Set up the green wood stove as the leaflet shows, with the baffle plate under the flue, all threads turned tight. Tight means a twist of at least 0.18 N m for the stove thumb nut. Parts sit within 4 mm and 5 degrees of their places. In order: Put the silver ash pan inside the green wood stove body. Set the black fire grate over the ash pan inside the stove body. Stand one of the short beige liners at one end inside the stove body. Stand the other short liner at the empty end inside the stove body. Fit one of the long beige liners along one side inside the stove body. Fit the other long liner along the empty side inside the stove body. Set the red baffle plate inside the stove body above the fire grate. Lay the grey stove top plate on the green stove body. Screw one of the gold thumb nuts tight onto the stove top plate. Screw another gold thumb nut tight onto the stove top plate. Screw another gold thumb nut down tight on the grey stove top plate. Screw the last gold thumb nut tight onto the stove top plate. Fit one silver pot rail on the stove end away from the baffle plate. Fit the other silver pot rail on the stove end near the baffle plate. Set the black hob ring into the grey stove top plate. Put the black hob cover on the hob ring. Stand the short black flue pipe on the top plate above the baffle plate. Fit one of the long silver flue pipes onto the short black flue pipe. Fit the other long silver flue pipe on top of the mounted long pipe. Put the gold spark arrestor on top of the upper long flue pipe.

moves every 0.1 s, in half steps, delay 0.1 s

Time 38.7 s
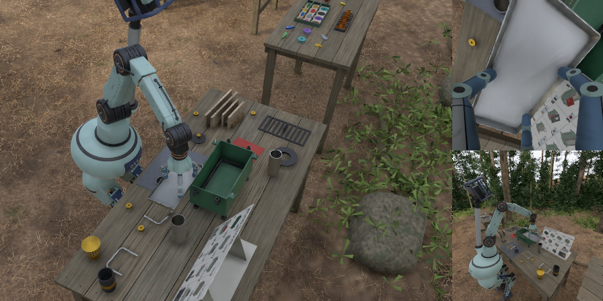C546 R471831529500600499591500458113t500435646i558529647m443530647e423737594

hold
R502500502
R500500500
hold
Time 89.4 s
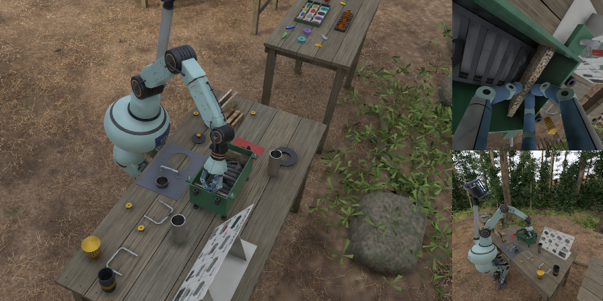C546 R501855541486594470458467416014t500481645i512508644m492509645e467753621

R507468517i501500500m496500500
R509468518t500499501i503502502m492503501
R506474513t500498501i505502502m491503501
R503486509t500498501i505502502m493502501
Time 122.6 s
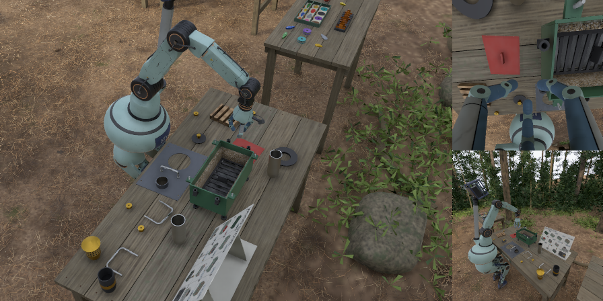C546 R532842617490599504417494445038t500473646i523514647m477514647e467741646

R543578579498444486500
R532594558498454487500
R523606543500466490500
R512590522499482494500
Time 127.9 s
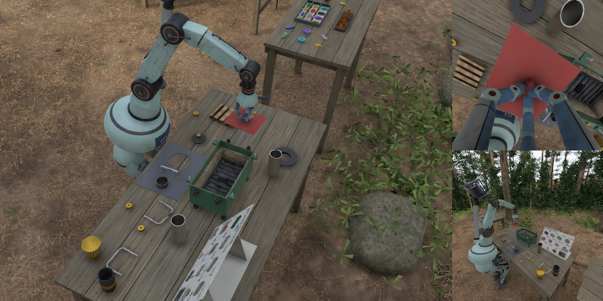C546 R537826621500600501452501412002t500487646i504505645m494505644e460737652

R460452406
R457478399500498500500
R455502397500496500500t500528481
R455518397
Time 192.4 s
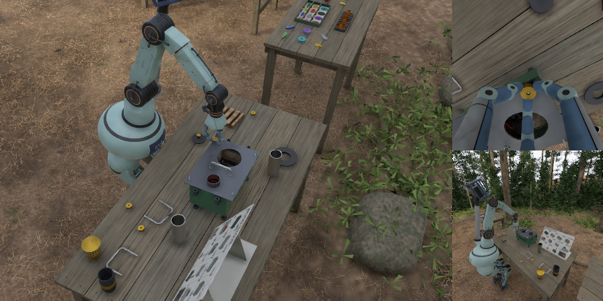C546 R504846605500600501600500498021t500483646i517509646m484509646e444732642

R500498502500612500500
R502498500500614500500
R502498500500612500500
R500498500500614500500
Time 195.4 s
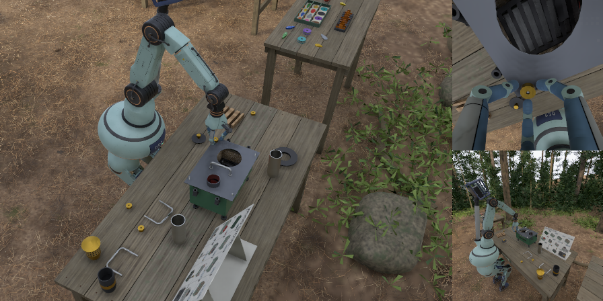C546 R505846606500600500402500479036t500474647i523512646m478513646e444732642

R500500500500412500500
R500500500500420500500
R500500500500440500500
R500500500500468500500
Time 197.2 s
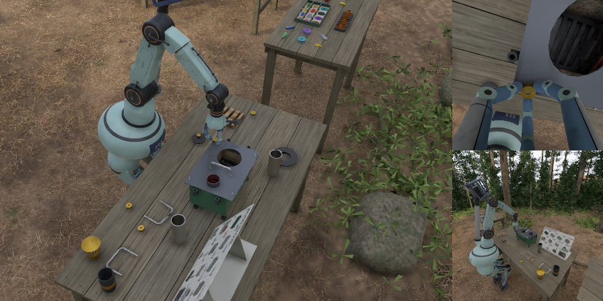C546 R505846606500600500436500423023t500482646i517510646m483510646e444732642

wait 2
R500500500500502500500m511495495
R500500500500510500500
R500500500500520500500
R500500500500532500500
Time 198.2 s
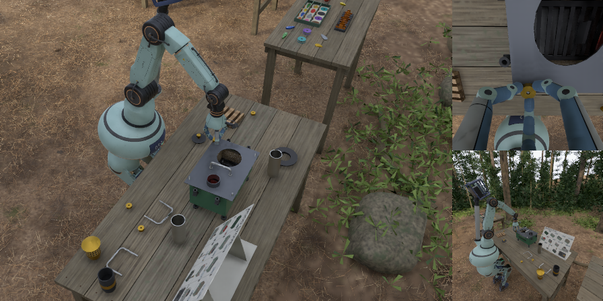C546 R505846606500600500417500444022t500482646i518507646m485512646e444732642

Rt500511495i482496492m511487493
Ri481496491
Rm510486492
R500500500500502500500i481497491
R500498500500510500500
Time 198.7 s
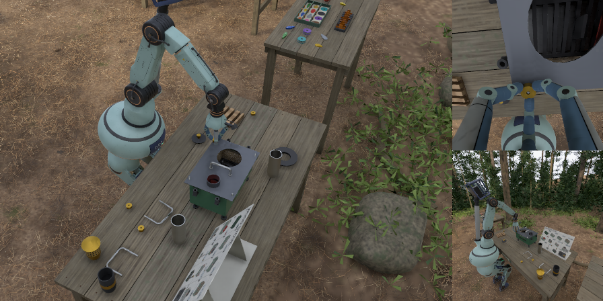C546 R505846606500600500414500449021t500482646i518507646m486512646e444732642

R500498500500518500500
R500500500500526500500t500512495i480498492m509485493
R500500500500532500500
R500498500500530500500i480499491m509484492
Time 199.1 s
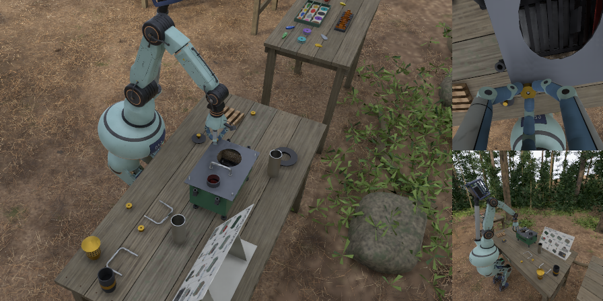C546 R505846606500600500406500465021t500483646i518507646m486512646e444732642

R500498500500524500500
hold
Rt501512494i479500491m508483492
hold
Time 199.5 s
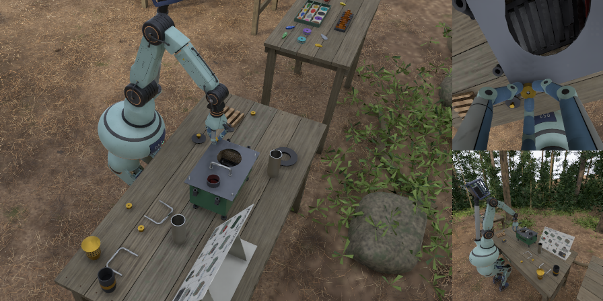C546 R505846606500600500403500474021t500483646i518507646m486512646e444732642

hold
R500500500500510500500t501512494i479501491m508482492
R500500500500520500500
R500500500500530502500
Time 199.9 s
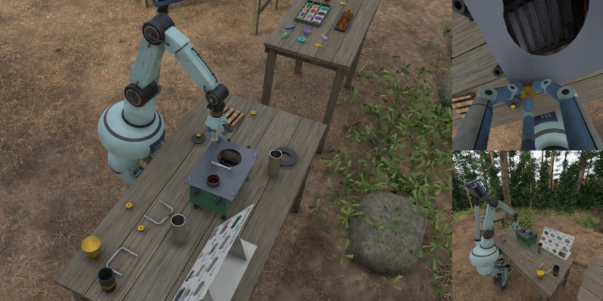C546 R505846606500600500402500478021t500483646i517507646m485511646e444732642

R500500500500534502500
R500500500500530500500t501512494i478501491
R498500500500524500500
Rt501510495m514490492
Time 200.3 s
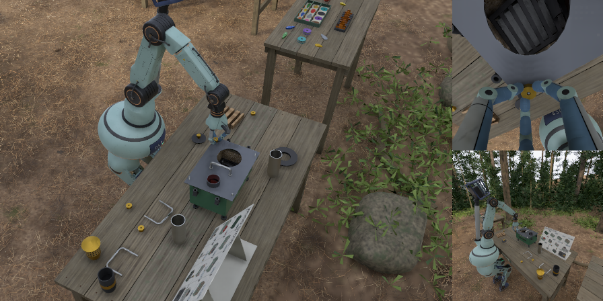C546 R505846605500600500400500499021t500484645i517508646m481505646e445732641

hold
R498500502500502500500t501510495m515491492
hold
R498500502500502500500
R498500502500508500500
R496500501500518500500t501509496m515492492
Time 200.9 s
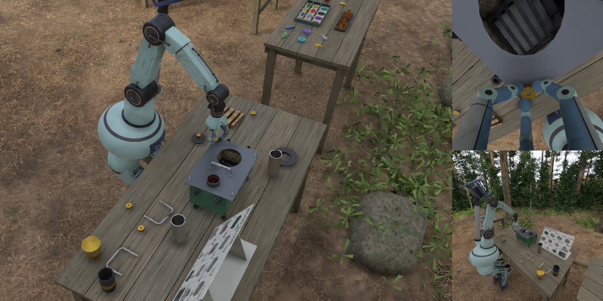C546 R505846605500600500400500503020t500484645i517508646m482506646e445732641

R496500501500528500500
R498500502500534500500
R498500502500530502500
R496500501500522502500
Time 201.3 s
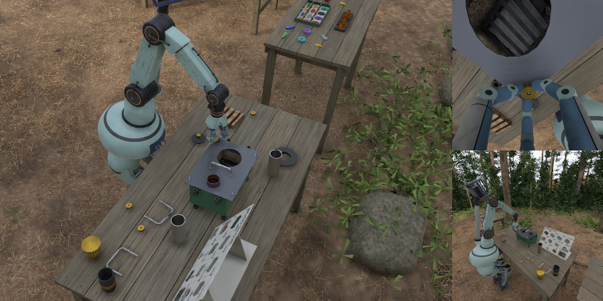C546 R505846605500600500402500521021t500484645i518506646m483509646e444732641

R498500502500512500500t501509496m515488492
hold
hold
Rt500505498i490498496m507494496
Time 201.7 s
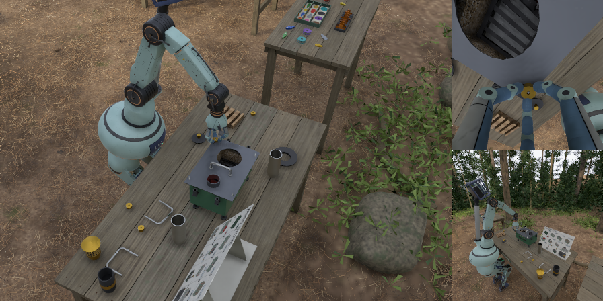C546 R505846605500600500405500530022t500483646i517510647m483509646e444732642

Rt500501500i499500500m500500499
Rt500498500i502501500m498501500
R498500500t500496500i503503500m496502500
Rt500496499i503503499m496502500
Ri502502500
Rt500497500i502501500m499501500
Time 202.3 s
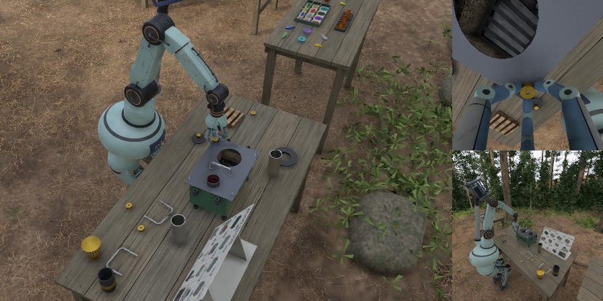C546 R505846606500600500405500530029t500479646i520512647m480511646e444732642

Rm499500500
R500500500500490500500t500498501m500500501
R500500500500470500500t500498501m499501501
R500500500500444500500
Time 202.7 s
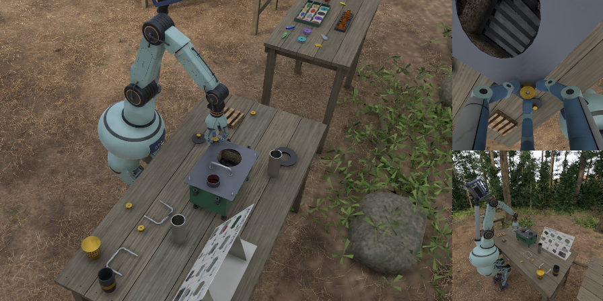C546 R505846605500600500403500525033t500476646i521513647m478512646e444732642

R500500500500418500500
R500500502500406500500
R500500502500402500500
R500500500500400500500
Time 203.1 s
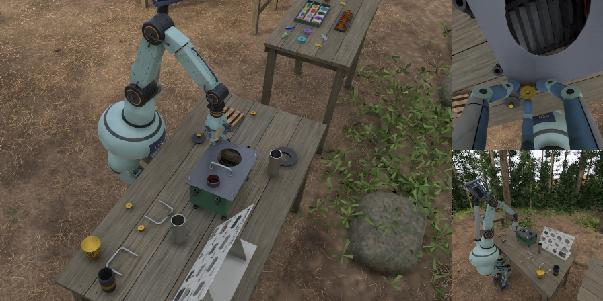C546 R505846606500600500406500465034t500475647i522513647m478513647e444732642

R500500500500400500500
R500500500500398500500
R500500500500400500500
R500500500500400500500
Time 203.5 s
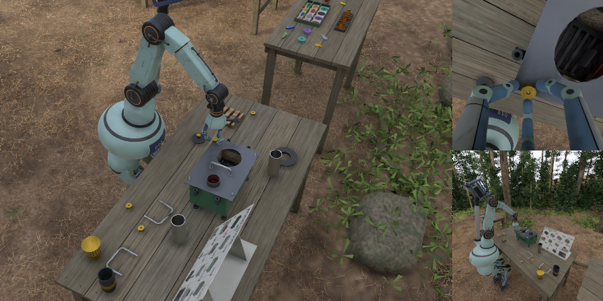C546 R505846606500600499464500407034t500475647i522513647m478513647e444732642

R500500500502400500500
R498500500502410500500
R500500500500430500500
R500500500500456500500
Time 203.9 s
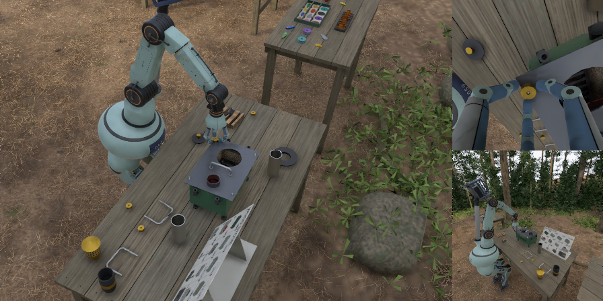C546 R504846606500600500523500403034t500475647i522513647m478513647e444732642

hold
hold
hold
Rt500505500i496497500m505497500
hold
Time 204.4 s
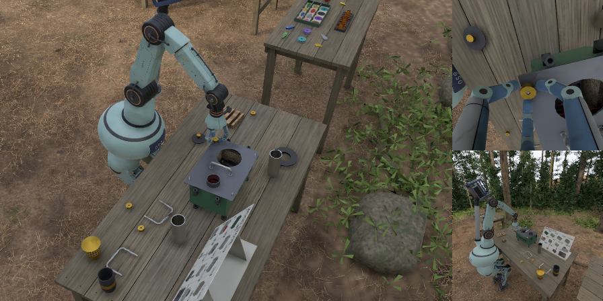C546 R504846606500600500535500406033t500476647i521512647m478512647e444732642

Rt500506500
Rt500506500i495498500m505497500
Rt500505500i495498500m503498500
Rt500501499i499499499m502499499
Rt500505497i493496496m508495496
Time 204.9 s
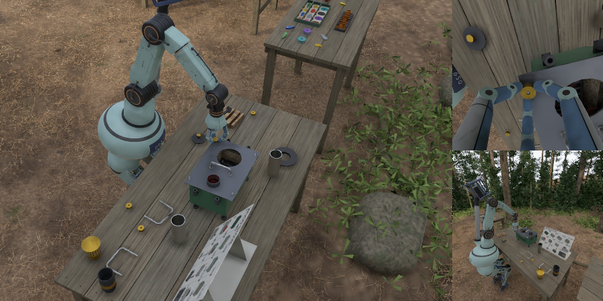C546 R504846606500600500535500406023t500482647i518510648m483510648e444732642

Rt500510495i487492493m514492492
Rt500513494i483490491m518490490
hold
Ri484491491
hold
R500500500500504500500
R500498500500514500500
R500498500500526500500
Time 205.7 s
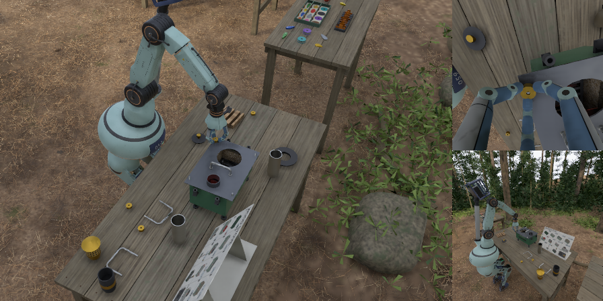C546 R504846606500600500534500406021t500483646i517509646m484509646e444732642

R500498500500538500500
R500498500500540500500
R502498500500532500500i482495491m514487491
R502498500498520500500
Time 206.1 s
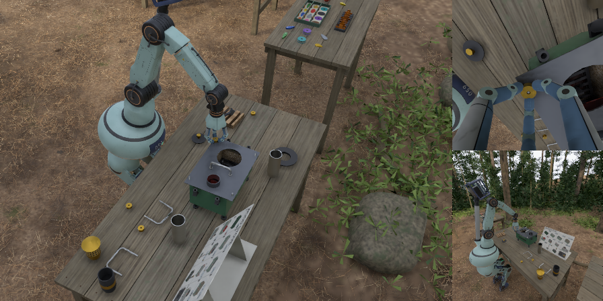C546 R504846606500600500511500401021t500483646i519506646m486512646e444732642

Ri480498491m511485491
R502498500500504498500
Ri479498491m511483491
R500498500500500500500
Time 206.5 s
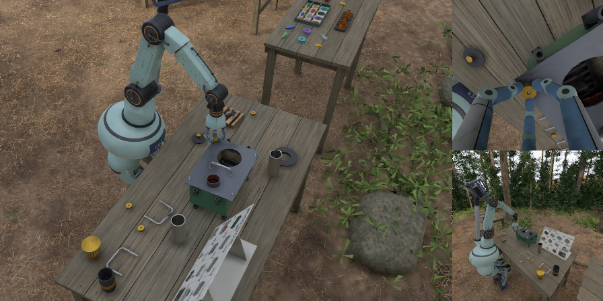C546 R504846606501600500501500400021t500483646i518506646m486513646e444732642

R500498500500504500500i480499492m512482491
R500500500500512500500
R500498500500522500500i479500492m512482491
R500498500500532500500
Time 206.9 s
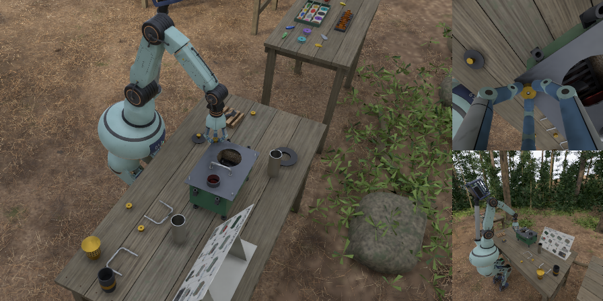C546 R505846606501600500498500400021t500483646i518506646m485512647e444732642

R500500500500532500500i479501491
R500500500500526500500
R500498498500518500500i478503491
R498500498500510500500
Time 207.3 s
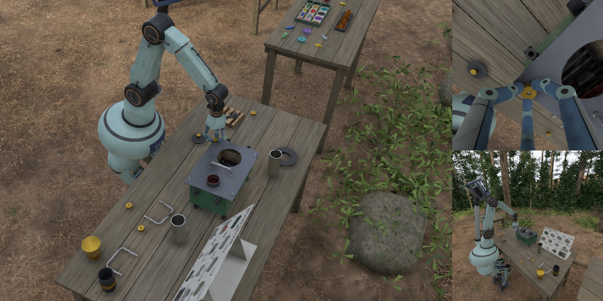C546 R505846606500600500478500403020t500484646i518505646m483510647e444732642

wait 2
Rt500508496i484499493m512490493
Rt500503499i494501498m504496498
R500498500t500499500i501501500m499500500
Rt500497500i502503500m497501500
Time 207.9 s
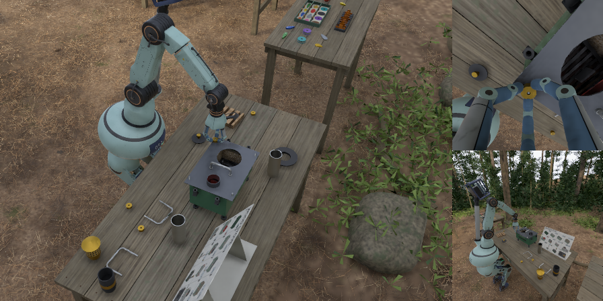C546 R505846606500600500474500403022t500483646i519504646m484511647e444732642

R500500498t500495500i503504500m495502500
Rt500486500i509510500m489505499
Rt500488500i507509500m491504499
Rt500492500i505507500m494503500
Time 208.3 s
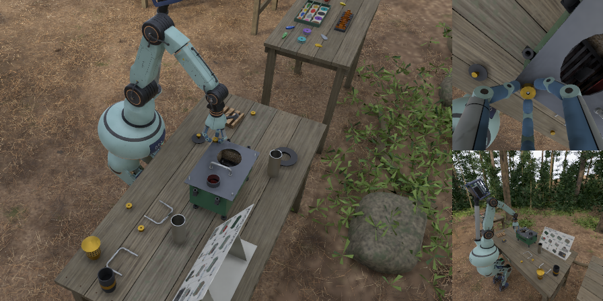C546 R505846606500600500474500404037t500474646i524510646m477514647e444732642

Ri501503500
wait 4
R500498500
R500496500
R500486500
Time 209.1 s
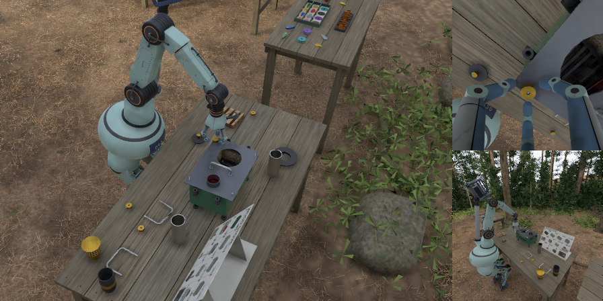C546 R505846606500600500474500404047t500469646i527515646m473516647e444732642

R501474504500496500500
R511460520500478500500
R521454542500456500500
R533474565500442500500
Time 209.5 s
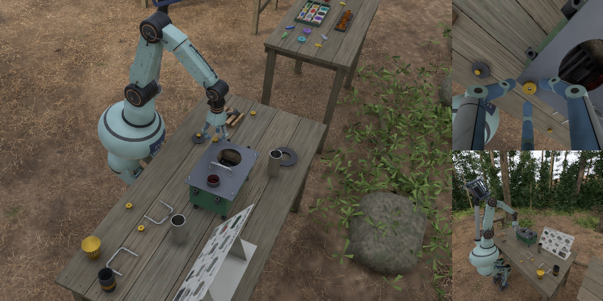C546 R506841608501600500480500402047t500469646i527515646m473516647e441731644

R541500580500434502500
R544518585500432500500
R546526585502430500500
R544526585502432500500
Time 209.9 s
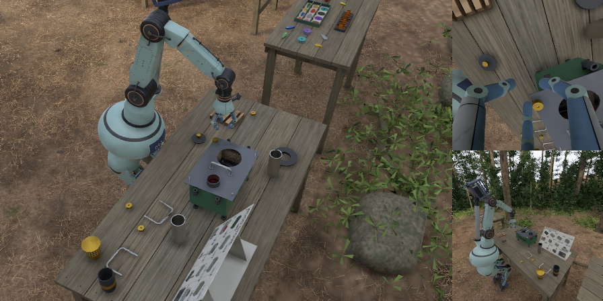C546 R514839623500600499527499404047t500469646i527515646m473516647e442731645

R544526583502432500500
R544526585502432498500
R544528585500432498500
R544526585500432498500
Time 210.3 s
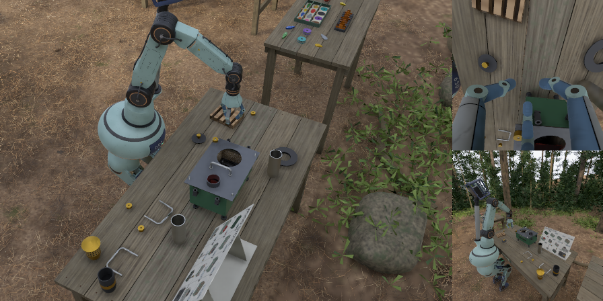C546 R523844642500600500571500430047t500469646i527515646m473516647e451734646

R544526585502430500500
R544526585502432500500
R543526582502434500500
R544528585502430498500
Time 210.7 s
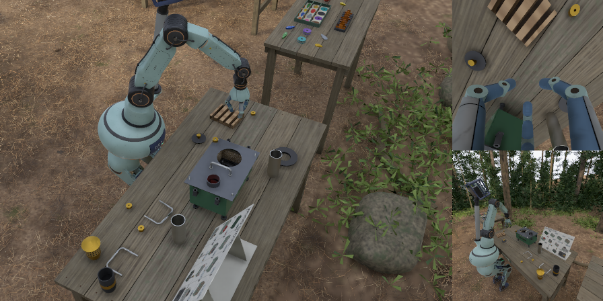C546 R533850660500600499597500474047t500469646i527515646m473516647e462739651

R544528585502430498500
R544526583500432498500
R544526585500432500500
R544528585500432500500
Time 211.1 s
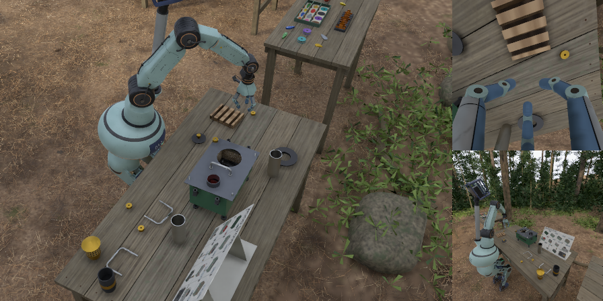C546 R542856678500600500597500526047t500469646i527515646m473516647e473745658

R543532582502436498500
R543544582502450498500
R540556576500468500500
R528558551500484500500
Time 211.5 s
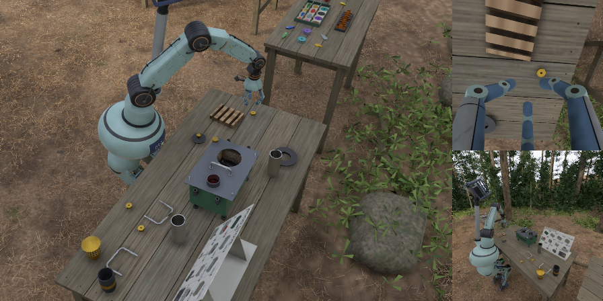C546 R552863697500600500575500566047t500469646i527515646m473516647e483756668

R512552522
R503534505
R500518500
R500508500
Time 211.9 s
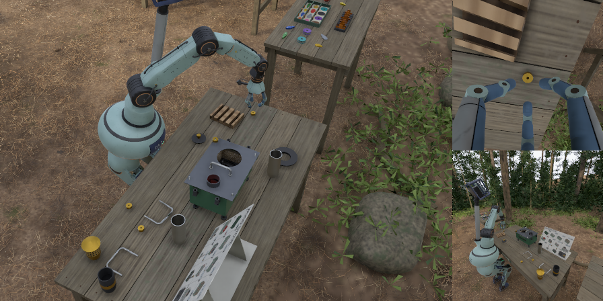C546 R555874704499600500570501571047t500469646i527515646m473516647e490764674

hold
hold
hold
R500516498
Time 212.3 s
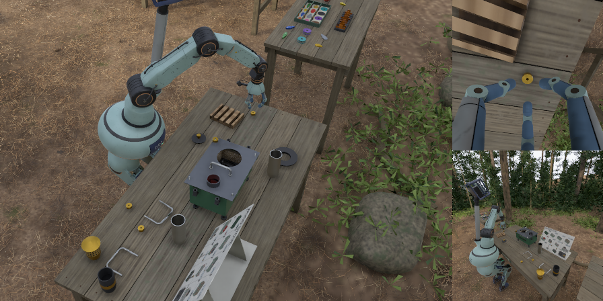C546 R555875704500600500571500571047t500469646i527515646m473516647e490764674

R500534498500500498500
R502546498
R502550498
R500546500
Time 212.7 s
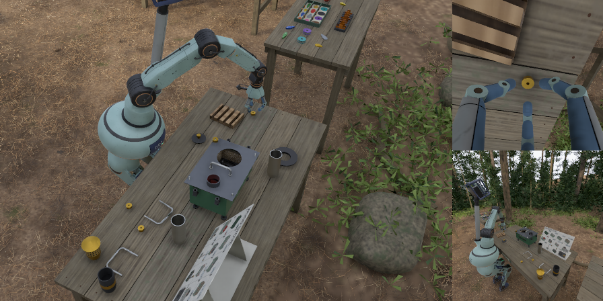C546 R556884704500600500571500571047t500469646i527515646m473516647e493769674

R500534500
R500524500
R500514500
hold
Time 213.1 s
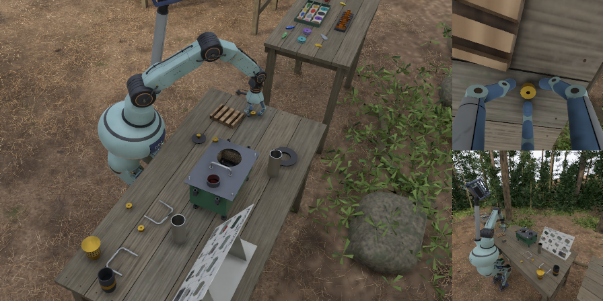C546 R556890704500600500571500571047t500469646i527515646m473516647e494772675

hold
hold
Rt500505500i496498500m505497500
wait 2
Rt500505500i496498500m505497499
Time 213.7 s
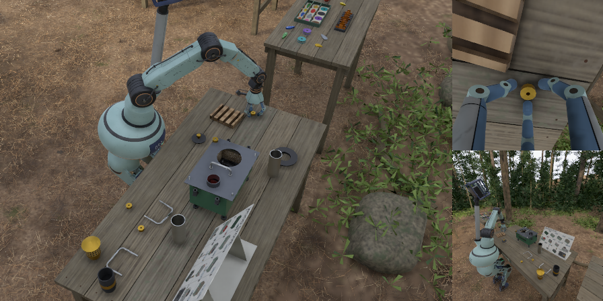C546 R556890704501600500571500571040t500472646i525514646m476514647e495772675

Ri496498500m505497499
Rt500504500m505497500
Rt500504500i496498500m504498500
Rt500504500i496498500m504498500
